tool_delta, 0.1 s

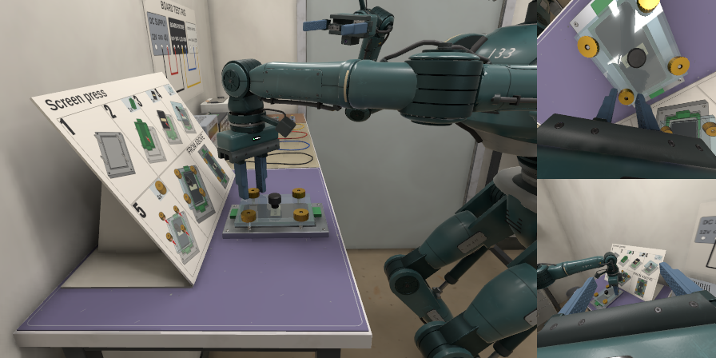R 136 -39 839, -78 7 -62, -62 -13 77, 110. L -42 254 586, 1 100 1, -76 1 -65, 33. Base. Camera 304, -2 37 93, 100 4 0

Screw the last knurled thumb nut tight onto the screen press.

R500500500 L500500500500500505487 B500500500
